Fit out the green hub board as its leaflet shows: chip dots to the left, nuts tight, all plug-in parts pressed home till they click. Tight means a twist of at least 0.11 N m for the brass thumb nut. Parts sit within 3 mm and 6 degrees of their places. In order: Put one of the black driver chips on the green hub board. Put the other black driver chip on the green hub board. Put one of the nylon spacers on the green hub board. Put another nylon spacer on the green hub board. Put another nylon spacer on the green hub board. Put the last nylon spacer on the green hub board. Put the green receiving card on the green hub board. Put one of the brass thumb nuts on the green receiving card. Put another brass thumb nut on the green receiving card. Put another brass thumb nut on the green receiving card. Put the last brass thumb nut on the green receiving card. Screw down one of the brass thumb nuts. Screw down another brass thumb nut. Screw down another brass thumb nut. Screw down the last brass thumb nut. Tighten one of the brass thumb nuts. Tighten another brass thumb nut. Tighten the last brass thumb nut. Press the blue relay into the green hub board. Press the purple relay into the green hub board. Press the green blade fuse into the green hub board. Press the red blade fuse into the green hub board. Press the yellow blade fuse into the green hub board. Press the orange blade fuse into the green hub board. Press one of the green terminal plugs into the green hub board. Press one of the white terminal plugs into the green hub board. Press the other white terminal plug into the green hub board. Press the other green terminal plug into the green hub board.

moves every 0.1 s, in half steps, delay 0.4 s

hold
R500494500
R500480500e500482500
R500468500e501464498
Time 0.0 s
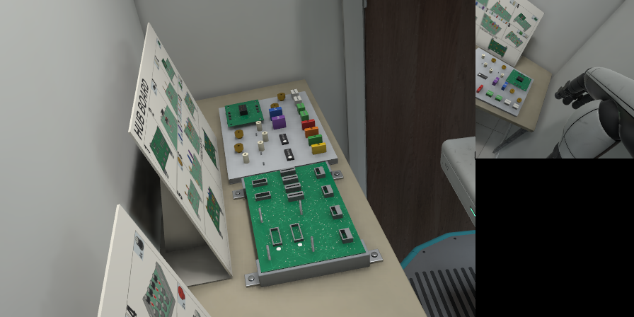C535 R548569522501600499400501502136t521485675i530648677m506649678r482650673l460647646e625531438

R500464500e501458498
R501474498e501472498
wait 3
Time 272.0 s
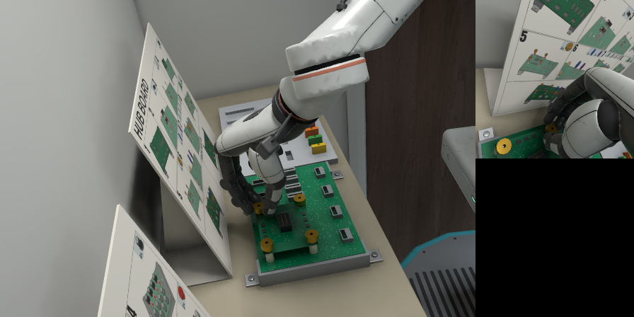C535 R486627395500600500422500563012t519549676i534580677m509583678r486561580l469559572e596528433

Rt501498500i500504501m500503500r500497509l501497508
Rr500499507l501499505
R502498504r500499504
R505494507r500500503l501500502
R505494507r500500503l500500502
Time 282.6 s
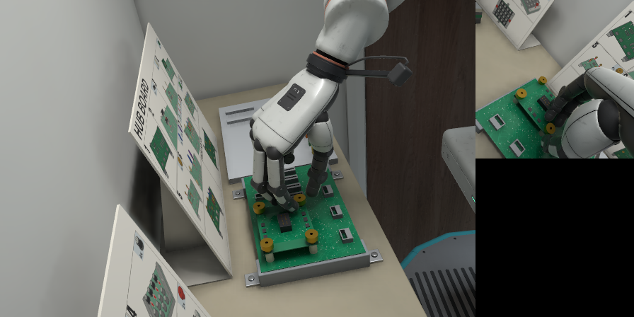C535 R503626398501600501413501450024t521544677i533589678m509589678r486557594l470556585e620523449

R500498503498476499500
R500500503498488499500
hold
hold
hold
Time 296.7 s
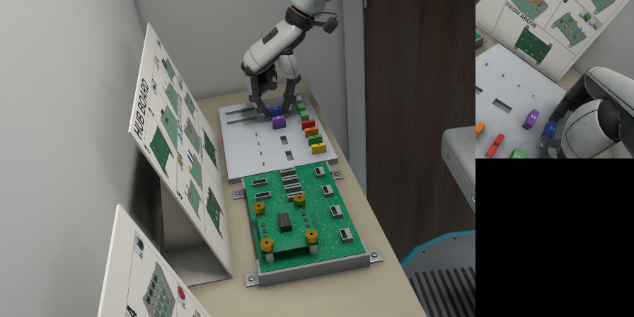C535 R497634485501600500401501490012t521542676i522587678m510564589r486561580l469559573e612524452

hold
hold
hold
hold
R498486483
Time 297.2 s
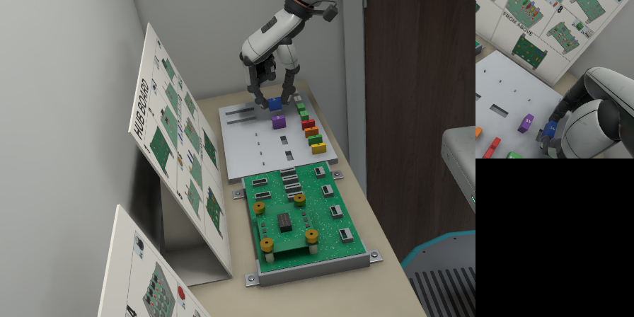C535 R497628485500600500401500490012t521542676i522587678m510564589r486561580l469559573e614523451

R496472463
R495470439
R493478420
R488486406
R488488400498502499500
R489492399
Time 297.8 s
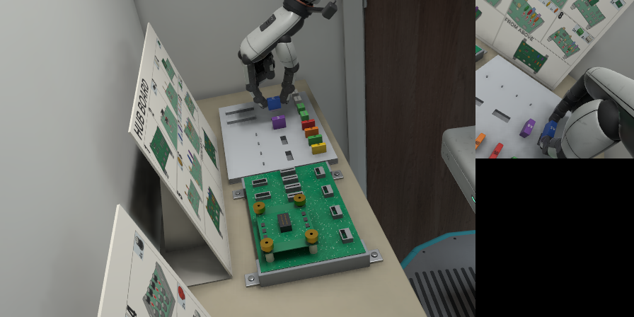C535 R496625480501600500401500490012t521542676i522587678m510564589r486561580l469559573e617523449

R489496399
R487498398
R489500399
R489502399t502512497
R489506402
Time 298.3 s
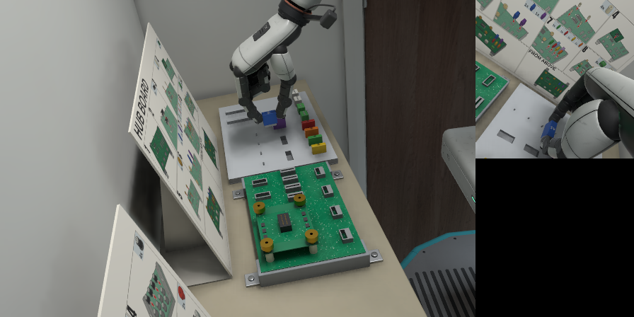C535 R493622454502600500400502491012t521542676i522587678m510564589r486561580l469559573e621523448

R488508406
R489508417497502500500
R492510430
R496512448
R498510465
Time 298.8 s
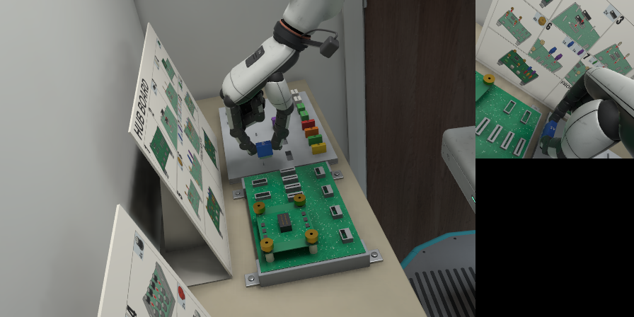C535 R489623427502600501400502491013t522542676i522587678m510564589r486561580l469559573e616523448

R499508479
R500506490
hold
hold
hold
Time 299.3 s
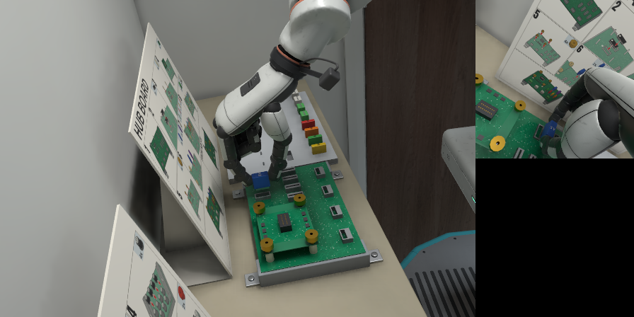C535 R487626412501600500400501492013t522542676i522587678m510564589r486561580l469559573e611524446

hold
hold
R502498504
hold
R500498503
